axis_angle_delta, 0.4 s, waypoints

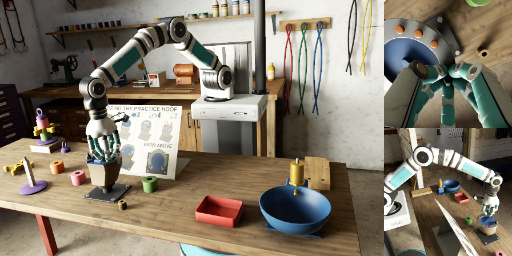R 654 -242 163, -1 1 -100, 99 13 -1, 11, tips 0 -15 147, 14 -4 147, 8 11 146, -7 11 146, -13 -4 146. Base. Camera 1463 436 596, -87 -37 -33, -36 93 -9

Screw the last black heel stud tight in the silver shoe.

position: 0.0 0.0 0.1; rotation: 0.00 0.00 -1.00 48.9; gripper: 0.0; thumb: 0.0 1.0 -0.5; index: -1.7 0.4 -1.0; middle: -0.8 -1.3 -0.9; ring: 0.8 -1.2 -0.9; little: 1.4 0.3 -0.9
base: 0.0 0.0 0.0
